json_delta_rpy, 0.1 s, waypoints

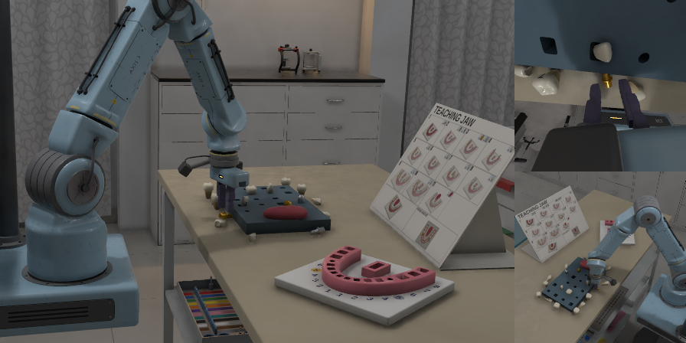R 410 223 37, 0 0 -100, 34 -94 0, 25. Base. Camera 41 -1372 494, 26 94 -23, 96 -26 3

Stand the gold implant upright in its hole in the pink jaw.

{"arm": {"position": {"x": 0.0, "y": 0.0, "z": -17.0}, "rotation": {"roll": 0.0, "pitch": 0.0, "yaw": -0.4}}, "base": {"forward": 0.0, "left": 0.1, "turn_left": 0.0}}
